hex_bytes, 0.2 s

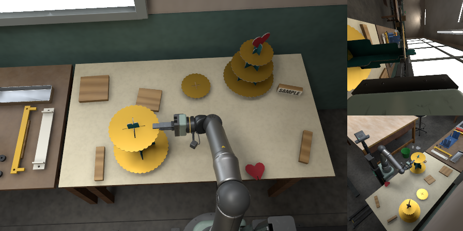R -104 1055 472, -100 0 -4, 0 -100 0, 2. Base. Camera 1314, -3 90 44, 100 3 0

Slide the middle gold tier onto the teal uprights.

8037517FF800800800FDC800800800
